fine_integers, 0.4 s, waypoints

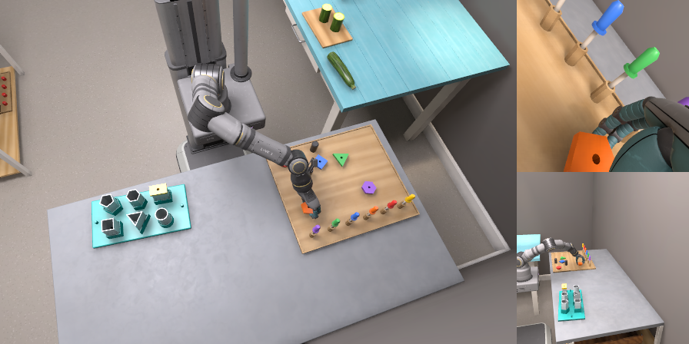R 561 209 860, 0 0 -100, 98 21 0, 40, tips 13 13 105, 21 66 105, 5 66 105. Base. Camera 843 -128 1988, -38 17 -91, 33 94 4
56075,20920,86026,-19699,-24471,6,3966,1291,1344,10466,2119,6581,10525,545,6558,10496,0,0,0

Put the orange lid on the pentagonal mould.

50849,5368,90629,-20555,-23789,12,2451,1680,5098,9143,1861,4552,10041,512,4706,9907,-6,-7,0
